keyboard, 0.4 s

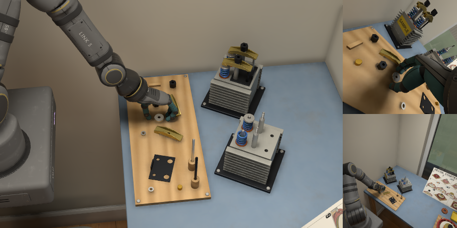R -32 1056 877, 0 100 0, 100 0 4, 36, tips 13 15 105, 20 63 105, 6 64 106. Base. Camera 1071, 0 77 64, 100 0 0

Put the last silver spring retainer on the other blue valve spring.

> d1 x10 thumb 0 6 0 index 0 -5 0 middle 0 -6 0
